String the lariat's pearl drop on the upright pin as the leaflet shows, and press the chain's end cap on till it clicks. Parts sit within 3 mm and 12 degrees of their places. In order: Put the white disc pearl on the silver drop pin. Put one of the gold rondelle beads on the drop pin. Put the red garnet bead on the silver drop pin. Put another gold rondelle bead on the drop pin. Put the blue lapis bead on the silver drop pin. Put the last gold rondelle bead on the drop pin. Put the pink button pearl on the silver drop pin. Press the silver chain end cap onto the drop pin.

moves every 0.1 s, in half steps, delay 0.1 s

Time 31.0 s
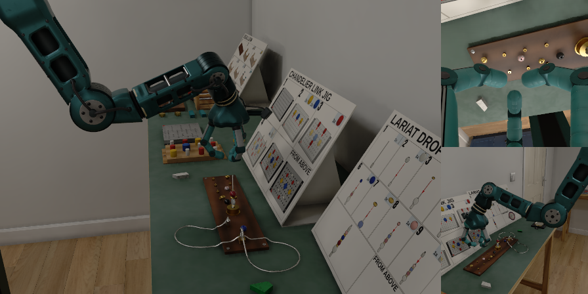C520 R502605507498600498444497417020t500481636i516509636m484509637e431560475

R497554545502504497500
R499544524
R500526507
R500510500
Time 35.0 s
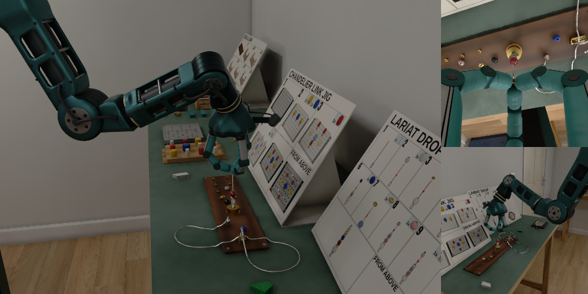C520 R504598472500600500442500419005t500488637i509505636m491505637e431560463

Rm505499498
Rm505499498
R499504502m505499498
R497510500m505499497
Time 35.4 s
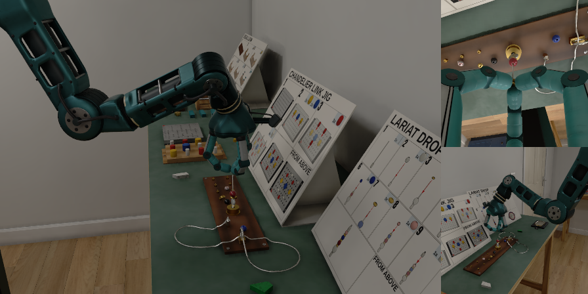C520 R504598472500600500441500419005t500488637i509505636m491505637e431560463

R497514500m505499497
R499514502m505499497
R500512500m505499497
Rt500504496m505499497
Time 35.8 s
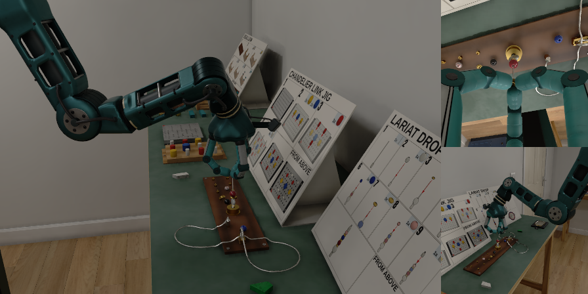C520 R504601472500600500441500419005t500488637i509505636m491505637e430561463

Rm505499497
Rm505499498
Rm505499498
R499506502m505499498
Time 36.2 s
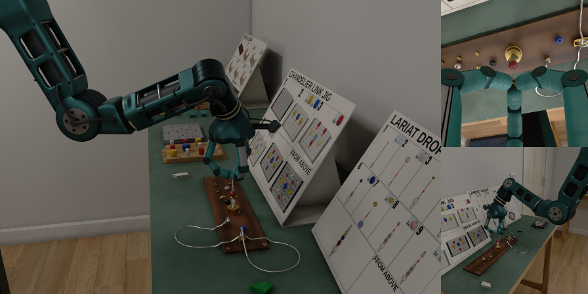C520 R503601472500600500441500419006t500488636i509505636m490506637e430561463

R499518502m505499497
R500530500t500503499i497499499m504500498
R501536498m504500498
R500532500i497499498m504500497
